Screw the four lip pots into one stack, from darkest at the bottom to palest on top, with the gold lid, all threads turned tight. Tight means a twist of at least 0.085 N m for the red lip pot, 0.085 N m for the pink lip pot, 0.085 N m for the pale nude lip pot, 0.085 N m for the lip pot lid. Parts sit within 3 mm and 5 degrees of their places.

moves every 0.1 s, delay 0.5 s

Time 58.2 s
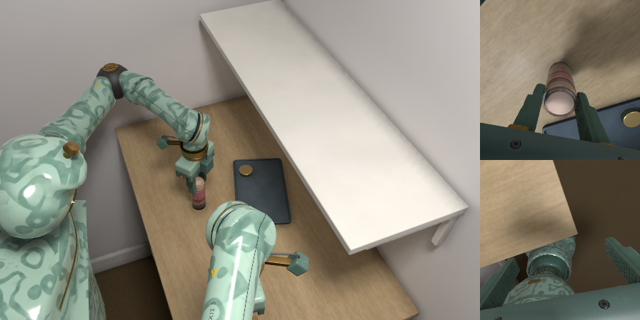C547 R499681331500600500524500403110e482644264 L471737442501600500558500582039e416685490

hold
L499504501500500501516
hold
hold
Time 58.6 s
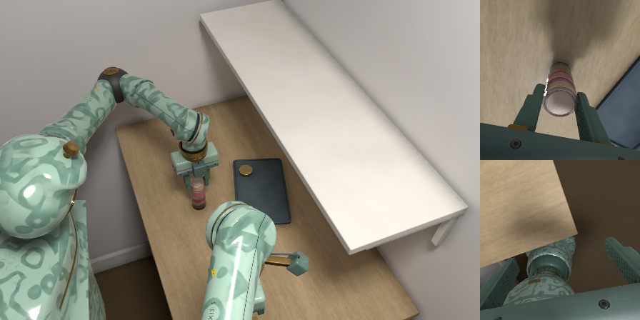C547 R499681331500600500524500403110e482645264 L471737441501600499593499537039e416689489

hold
L499497500500497499500
L500487499500477499500
L500475500500456499500
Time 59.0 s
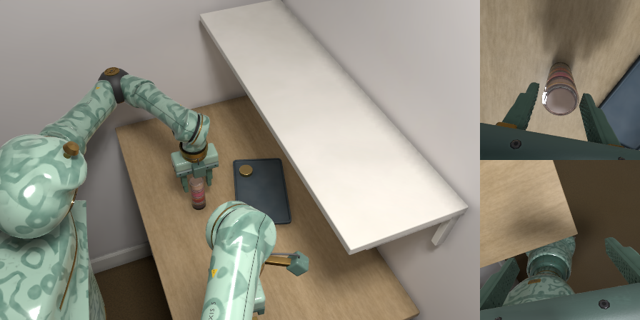C547 R499681331500600500524500403110e482645264 L471737441500600500594500534053e416689489

L503473502500444500500e504476498
L508479505500440500500e504478498
L515491511500440500500
L521502517501440500500
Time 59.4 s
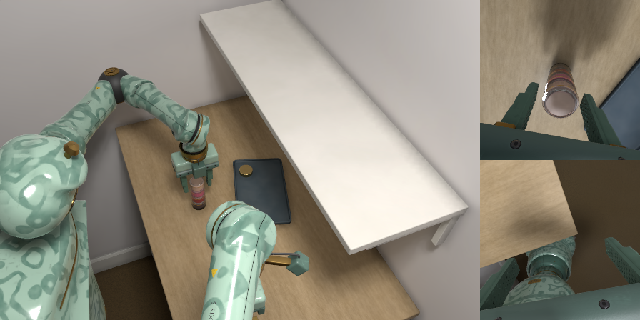C547 R500681332500600500524500403110e482644264 L471737441500600500592500539055e416689489

L526512522501440500500
L528518523501440499500
L528522525501439499500
L527524525501440499500
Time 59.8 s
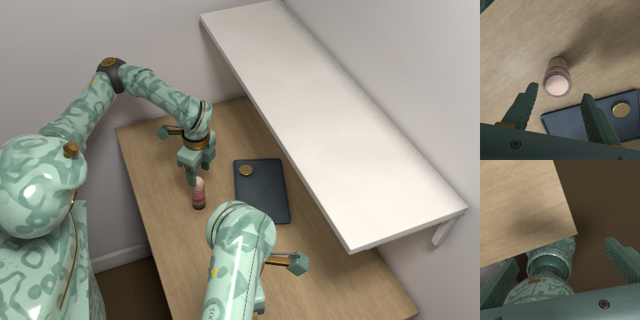C547 R500681331500600500524500403110e482644264 L473728443500600500536500593055e416681489

L526525524501440499500e512500495
L524523522501440499500e514500494
L522519521501440499500
L520516519501440499500
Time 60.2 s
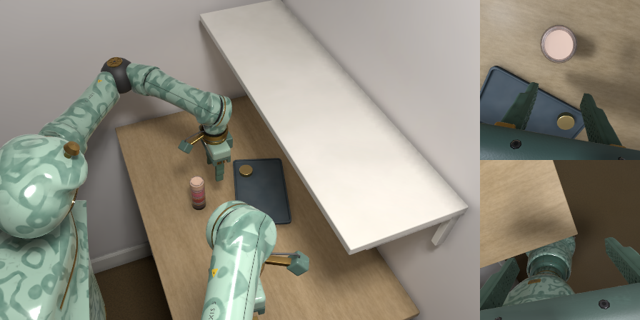C547 R500681332500600500524500403110e482644264 L484733452499600500452500588055e420680488

L518512516502440499500
L515509514501440500500
L511506510501442500500e509495494
L508503507501449499500e508493495
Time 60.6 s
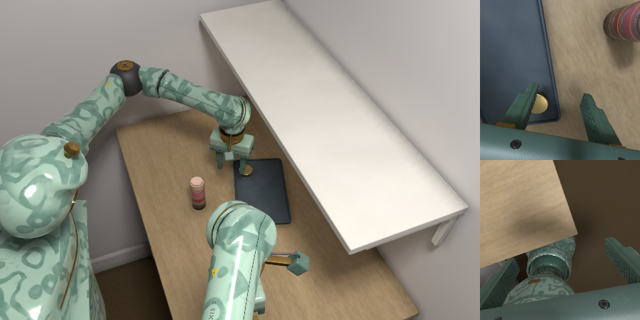C547 R500681332500600500524500403110e482645264 L495743462500600499402500520055e426680486

L504501504501468499500
hold
L500500500500498500500
hold
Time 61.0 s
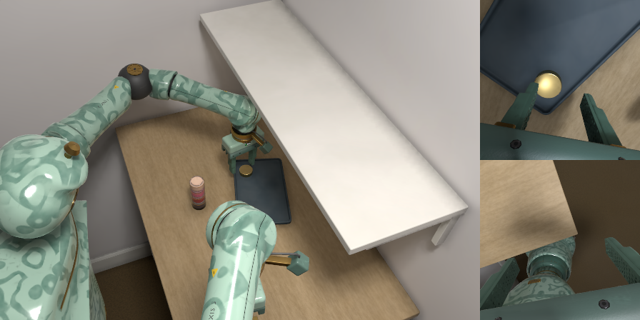C547 R500681332500600500524500403110e482645264 L503747469500600499421499438055e431681483

hold
L500503501500500500500
L501508502500499500500
L501511502500498500500
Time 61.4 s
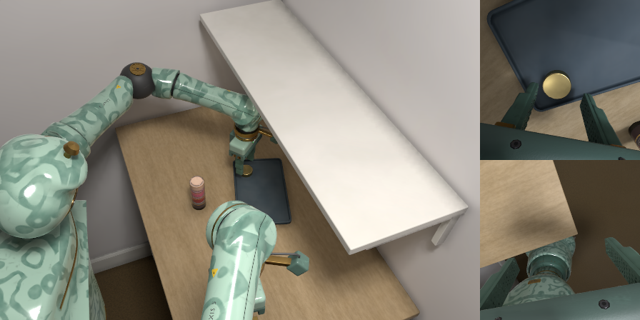C547 R500681332500600500524500403110e482644264 L504748470500600500450500413055e433679482

L501512502500498500500
L501511501500498500500
L501510500500498500500
L500506499
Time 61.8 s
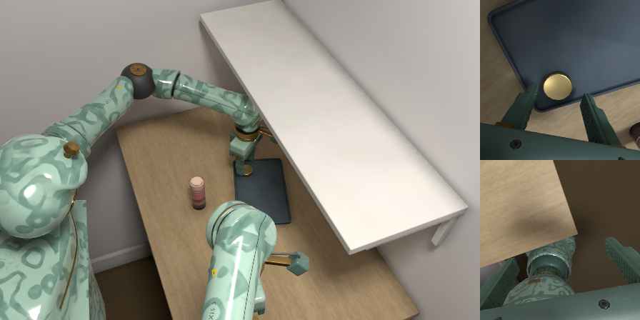C547 R500681332500600500524500403110e482644264 L505749471500600500451500413055e433679482

hold
hold
L500499500
L500499500500500500478
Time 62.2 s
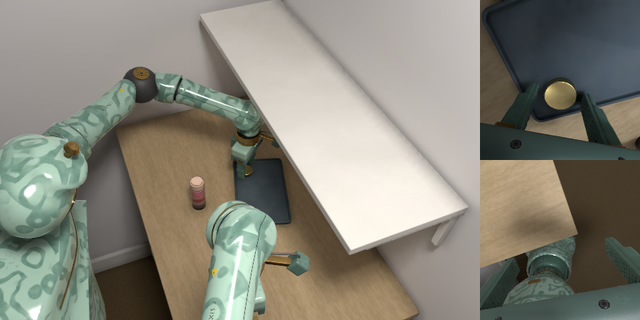C547 R500681332500600500524500403110e482644264 L505754471500600500453500412055e435682481

hold
hold
hold
L498498499500496500500
L492490495501476499493
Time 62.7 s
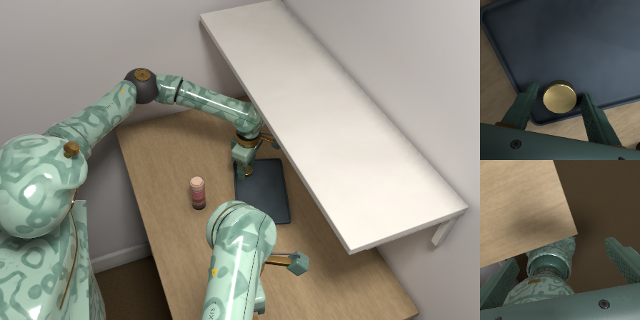C547 R500681332500600500524500403110e482644264 L505755471500600500454500411055e435682481

L485480490501455499500
L477471484501443500500e483472507
L472468479500440500500
L468466477500440500500
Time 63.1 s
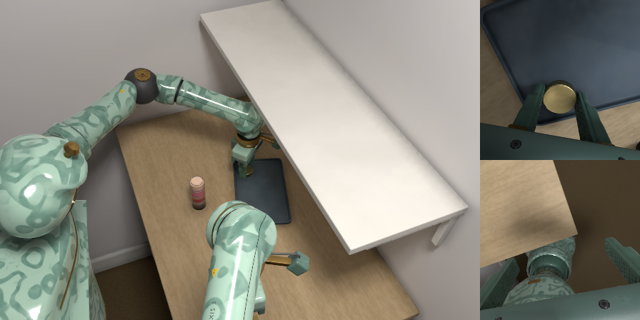C547 R500681332500600500524500403110e482644264 L505755471500600500454500411040e435682481

L465466475500440501500
L465468475500440501500e476480505
L466471475500440500500e478488505
L470477477500440500500e480489504
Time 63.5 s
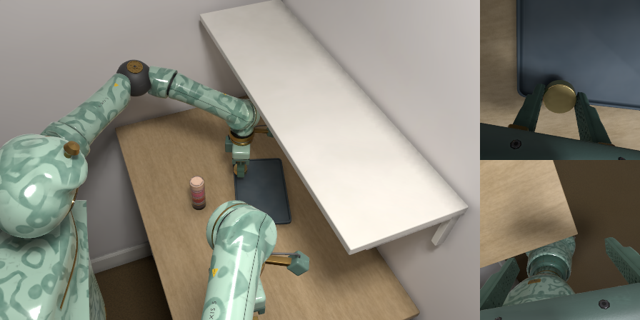C547 R500681332500600500524500403110e482645264 L501750468501600500496500400039e430676483

L475484480500444500500
L484492487500464501500
hold
hold
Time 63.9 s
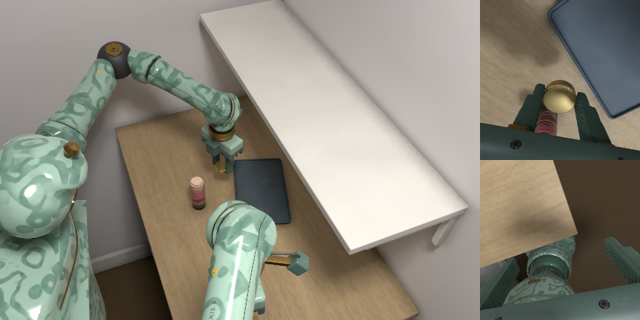C547 R500681332500600500524500403110e482645264 L486735458501600501580500440039e420665486

L500499500500500500500
L500499500
L499499499
L496500495500501500500
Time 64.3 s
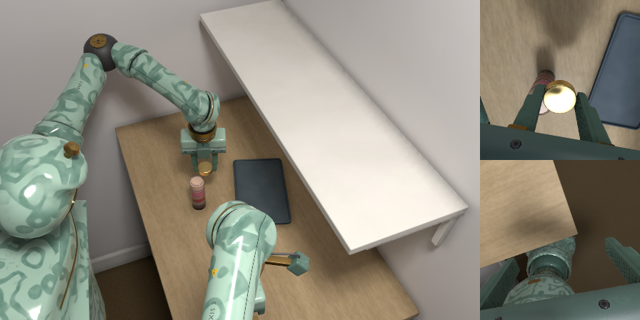C547 R500681331500600500524500403110e482645264 L476728450501600501600499509039e414661486

L492500490500502500500
L490500487500502500500
L490500486499503500500
L492502489
